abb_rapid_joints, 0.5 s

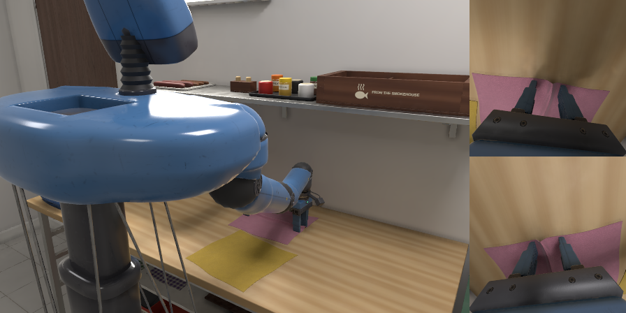R joints -13 56 35 0 -91 -74, 704 -73 14, 0 0 -100, -100 6 0, 44. L joints -5 54 40 0 -94 -89, 711 165 14, 0 1 -100, 100 -7 0, 44. Torso joints 592. Base. Camera -518 -654 724, 77 56 -30, 58 -81 -2
T_ROB_R: MoveAbsJ [-13.0,56.3,35.2,-0.2,-91.3,-73.8], vmax, fine, tool0;
T_ROB_R: g_MoveTo 43.7;
T_ROB_L: MoveAbsJ [-4.7,53.8,40.2,-0.4,-93.8,-89.1], vmax, fine, tool0;
T_ROB_L: g_MoveTo 43.6;
Set_torso [591.5];
Set_base [0.0,0.0,0.0];

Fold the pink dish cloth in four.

T_ROB_R: MoveAbsJ [-12.9,56.9,33.4,-0.2,-90.2,-74.0], vmax, fine, tool0;
T_ROB_R: g_MoveTo 39.7;
T_ROB_L: MoveAbsJ [-4.7,54.6,37.8,-0.4,-92.7,-89.1], vmax, fine, tool0;
T_ROB_L: g_MoveTo 39.5;
Set_base [-0.1,0.1,0.0];
